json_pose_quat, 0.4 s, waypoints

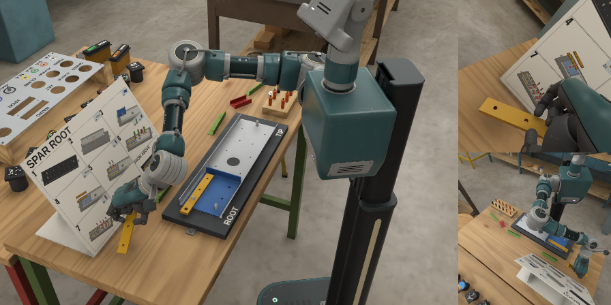R 578 66 57, 5 -1 -100, 97 -24 5, 10, tips 18 29 107, 18 63 108, 6 44 67, -10 40 59, -22 41 54. Base. Camera 415 948 1013, -8 -76 -64, -99 11 0
{"arm": {"position": [0.578, 0.066, 0.057], "rotation": [0.019, 0.788, 0.615, 0.018], "gripper": 0.010, "thumb": [0.018, 0.029, 0.107], "index": [0.018, 0.063, 0.108], "middle": [0.006, 0.044, 0.067], "ring": [-0.010, 0.040, 0.059], "little": [-0.022, 0.041, 0.054]}, "base": [0.000, 0.000, 0.000]}

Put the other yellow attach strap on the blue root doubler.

{"arm": {"position": [0.546, 0.039, 0.070], "rotation": [0.020, 0.634, 0.773, 0.023], "gripper": 0.000, "thumb": [0.019, 0.036, 0.103], "index": [0.020, 0.053, 0.104], "middle": [0.006, 0.045, 0.063], "ring": [-0.011, 0.042, 0.056], "little": [-0.022, 0.042, 0.052]}}
